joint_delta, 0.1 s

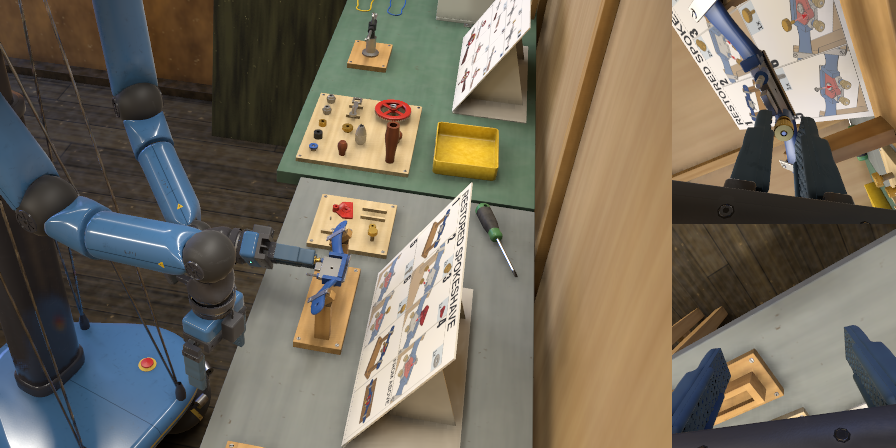R joints -1 31 74 0 -105 1, 613 -210 132, 0 0 -100, 0 100 0, 94. L joints -31 7 63 -106 -53 170, 602 96 104, 95 31 0, -18 55 -81, 21. Torso joints 791. Base. Camera 1166 -887 1157, -35 68 -65, 87 49 4

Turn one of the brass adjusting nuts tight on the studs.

R500500499500500500500 L500502495495498501489 B500500500
